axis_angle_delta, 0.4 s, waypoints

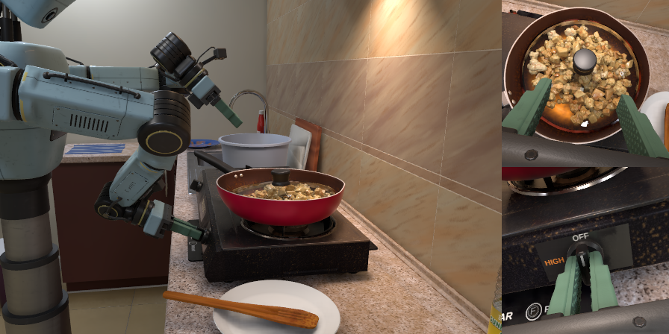R 386 -10 62, 90 0 -43, 0 -100 0, 11. L 486 7 336, 69 -3 -72, -4 -100 0, 68. Camera 370 -965 448, 15 96 -23, 99 -16 0

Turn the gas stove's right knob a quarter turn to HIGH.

right position: 0.0 0.1 0.1; rotation: -0.90 0.02 0.44 18.5; gripper: 0.0
left position: 0.0 0.0 0.0; rotation: -0.68 0.61 -0.41 0.3
